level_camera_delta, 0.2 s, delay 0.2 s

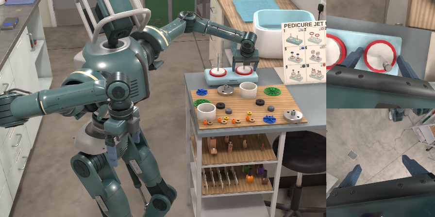R -137 749 979, 0 100 0, 46 0 89, 110. L 364 979 1914, 1 91 42, 100 1 -4, 93. Base. Camera 1040, -2 53 85, 100 4 0

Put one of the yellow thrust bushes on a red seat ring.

R500500500 L500470500 B500500500
